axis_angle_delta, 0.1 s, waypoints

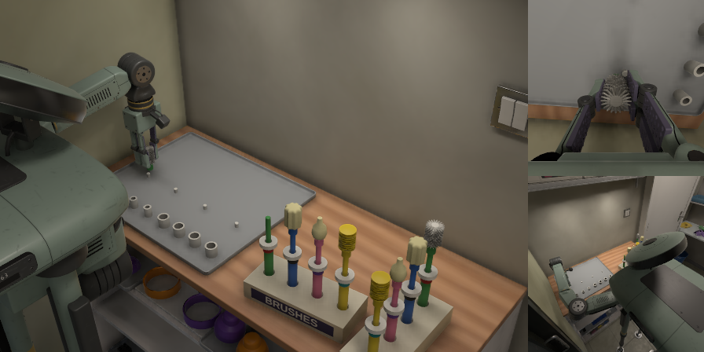R 625 335 60, 0 0 -100, -100 -9 0, 30. Base. Camera -240 -874 993, 60 56 -57, 67 -74 -2

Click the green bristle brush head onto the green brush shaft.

position: -0.9 -3.5 6.0; rotation: 0.00 1.00 0.02 0.3; gripper: 0.0
base: 0.0 0.0 0.0
